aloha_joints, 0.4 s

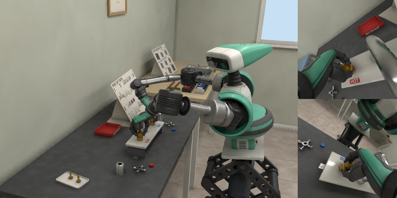R joints 101 23 -96 66 124 -108 -124, 489 -103 107, 0 1 -100, -99 17 1, 22, tips 15 28 124, 24 64 125, 6 64 125, -10 43 56, -22 42 51. L joints 124 42 -118 123 61 -72 98, 489 104 108, 0 -1 -100, -98 -19 0, 21, tips 16 -29 124, 25 -63 125, 6 -66 125, -10 -43 56, -22 -42 51. Torso joints 220. Base. Camera -2 1510 812, 29 -90 -33, -95 -31 2
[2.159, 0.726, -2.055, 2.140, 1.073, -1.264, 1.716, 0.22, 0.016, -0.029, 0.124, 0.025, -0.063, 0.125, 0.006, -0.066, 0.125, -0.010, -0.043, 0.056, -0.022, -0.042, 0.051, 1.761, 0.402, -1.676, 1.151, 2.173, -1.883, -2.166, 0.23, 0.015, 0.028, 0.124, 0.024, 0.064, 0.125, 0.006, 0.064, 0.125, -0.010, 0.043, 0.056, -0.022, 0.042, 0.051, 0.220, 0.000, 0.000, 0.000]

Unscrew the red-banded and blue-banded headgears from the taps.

[2.119, 0.470, -2.007, 1.927, 1.316, -1.640, 2.279, 0.06, 0.016, -0.049, 0.117, 0.022, -0.054, 0.122, 0.006, -0.055, 0.121, -0.010, -0.044, 0.056, -0.021, -0.041, 0.051, 1.886, 0.252, -1.876, 1.168, 2.051, -2.003, -2.758, 0.07, 0.017, 0.051, 0.116, 0.022, 0.053, 0.122, 0.006, 0.054, 0.121, -0.011, 0.043, 0.055, -0.022, 0.042, 0.051, 0.219, 0.000, 0.000, 0.000]
